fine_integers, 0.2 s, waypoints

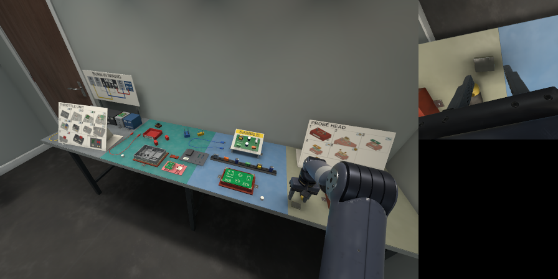R 645 65 50, 0 0 -100, -29 96 0, 56. Base. Head 30 37. Camera 17 198 761, 69 41 -60, 51 -86 0
64485,6532,4986,-4598,31074,-48,5627,0,0,0,5306,6372

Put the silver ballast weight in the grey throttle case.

63749,5852,4997,-1704,31376,-57,5627,0,0,0,5307,6372
